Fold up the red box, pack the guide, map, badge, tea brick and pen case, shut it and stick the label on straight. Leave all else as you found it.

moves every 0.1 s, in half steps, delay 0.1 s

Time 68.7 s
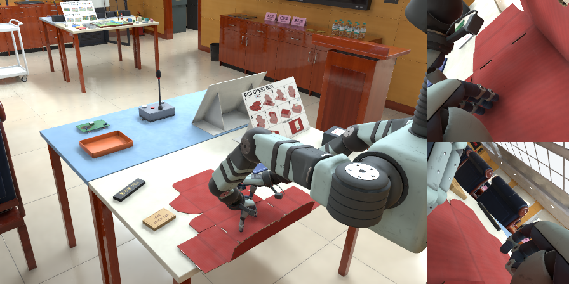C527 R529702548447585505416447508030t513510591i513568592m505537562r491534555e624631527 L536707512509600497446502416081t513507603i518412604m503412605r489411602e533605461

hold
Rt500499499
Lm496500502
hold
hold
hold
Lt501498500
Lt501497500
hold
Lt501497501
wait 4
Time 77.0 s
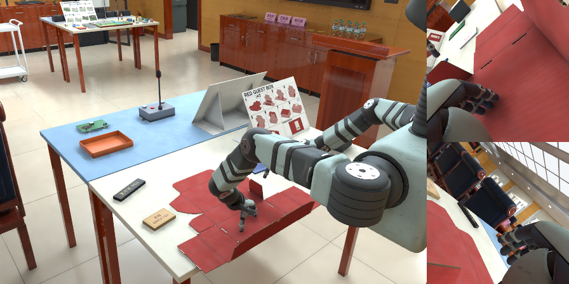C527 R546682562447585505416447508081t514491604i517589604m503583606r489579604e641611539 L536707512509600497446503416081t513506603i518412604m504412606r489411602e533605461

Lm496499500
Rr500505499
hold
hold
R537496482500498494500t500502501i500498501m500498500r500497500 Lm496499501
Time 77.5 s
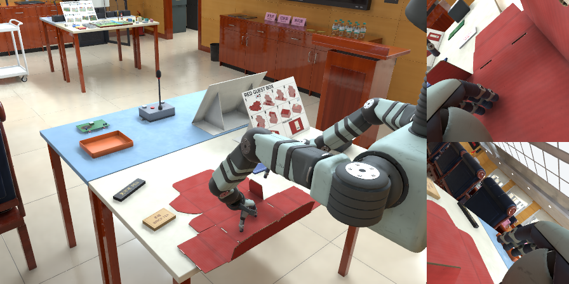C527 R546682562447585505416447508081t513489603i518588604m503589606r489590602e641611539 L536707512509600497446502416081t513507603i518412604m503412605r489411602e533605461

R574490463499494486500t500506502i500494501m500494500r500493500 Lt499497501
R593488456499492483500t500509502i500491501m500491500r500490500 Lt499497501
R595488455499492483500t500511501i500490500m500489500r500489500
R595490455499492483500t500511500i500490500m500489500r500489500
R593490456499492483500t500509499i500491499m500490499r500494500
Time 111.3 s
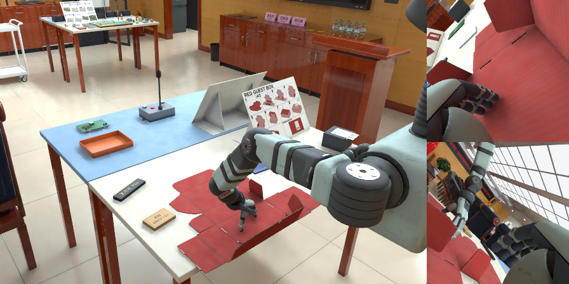C527 R606682551437576485426435482050t513508605i518571606m503570605r489571602e692616527 L536707512509600497446502416081t513506603i518412604m504412604r489411602e533605461

hold
Lm496499502
Lt499499500
R497500500
hold
hold
R498500499
hold
hold
hold
hold
hold
hold
hold
hold
hold
hold
hold
hold
hold
hold
hold
hold
hold
Lm497500501
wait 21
Lm497500502
hold
hold
hold
hold
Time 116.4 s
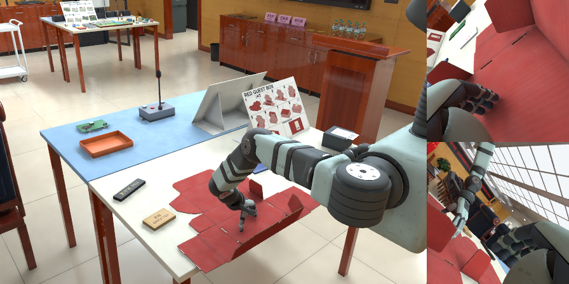C527 R606682551437576485426436482050t513508605i518571606m503570605r489571602e692616527 L536707512509600497446503416081t513506603i518412604m503412606r489411602e533605461

hold
hold
Lm497499501
hold
hold
hold
hold
hold
hold
Lt500499500m497499500
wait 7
Lm496500502
hold
hold
hold
R503540503
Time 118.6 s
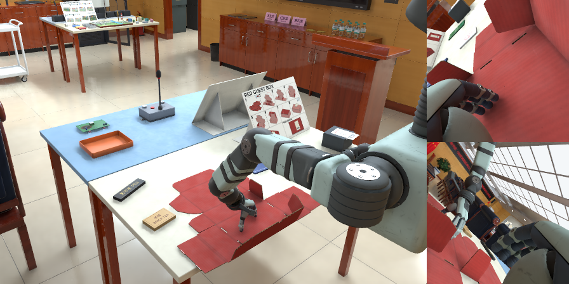C527 R606682551437576485426436482050t513508605i518571606m503570605r489571602e692616527 L536707512509600497446502416081t513506603i518412604m503412605r489411602e533605461

R508578507498498499500
R508594507
R505584507
R503572503501500498500 Lm497500501
R503558500
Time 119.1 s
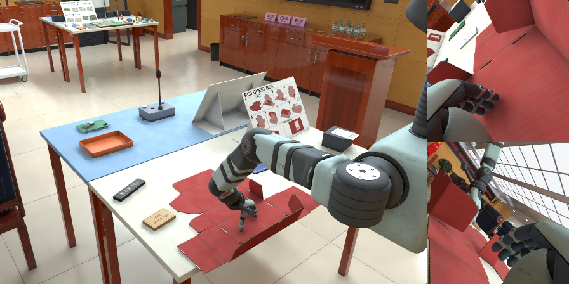C527 R607698552438576483426435481050t513508605i518571606m503570605r489571602e684628527 L536707512509600497446503416081t513506603i518412604m503412605r489411602e533605461

R500532500
hold
hold
hold
hold
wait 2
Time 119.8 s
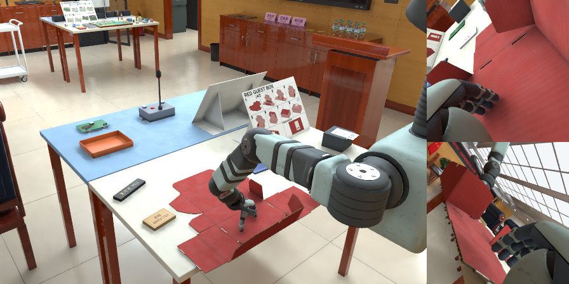C527 R608706552438577484426436481050t513508605i518571606m503570605r489571602e680635526 L536707512509600497446502416081t513506603i518412604m503412605r489411602e533605461

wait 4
R485498487
R468494475
R464484471 Lt501499500
R468470475501500498500
R476442482501500496500e532448512 Lm497500502
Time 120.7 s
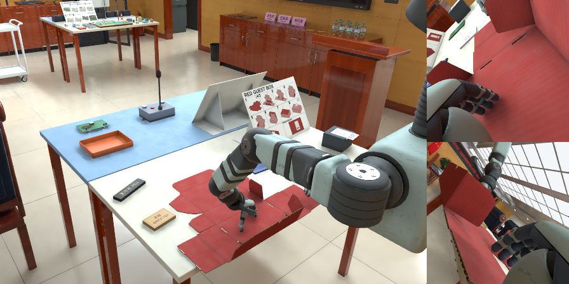C527 R602704548438577484425436481051t513507605i518571606m503570605r489571602e680632527 L536707512509600497446502416081t513506603i518412604m503412605r489411602e533605461

R479416485501500493500
R476404482502500491500
R468408475501500493500t500502500
R457414468501500493500 Lm497499501
R449422461502500491500
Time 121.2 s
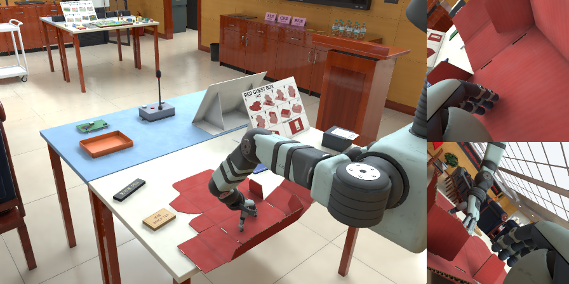C527 R597685544443581485422441480051t513507605i518571606m503570605r489571602e689616529 L536707512509600497446503416081t513506603i518412604m503412606r489411602e533605461

R440430453502498491500t499503499
R435440449501498493500
R429454444501500493500
R426466442502500491500e464506517
R426478439
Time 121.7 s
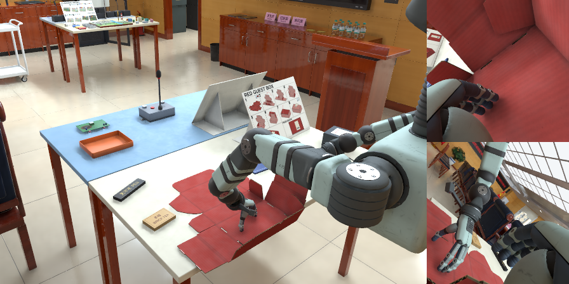C527 R580668530449585487417448479050t512508604i518571606m503570605r489571602e688610531 L536707512509600497446503416081t513506603i518412604m503412605r489411602e533605461

R429494441501500496500
R434510445
R438524449t501501501
R446544453
R455554461
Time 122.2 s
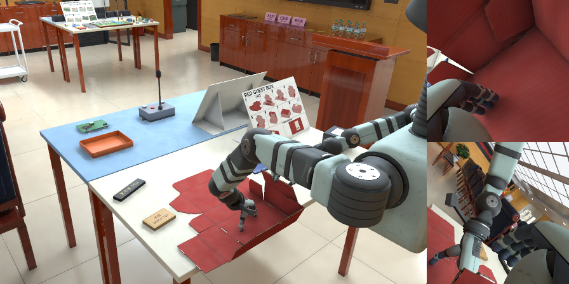C527 R563669517452587487416450479049t512509604i518571606m503570605r489571602e674615536 L536707512509600497446503416081t514506603i518412604m504412605r489411602e533605461

R473540476t502500501
Rt502500500
R498504499500500500500
Rt503500500
hold
Lt500499500
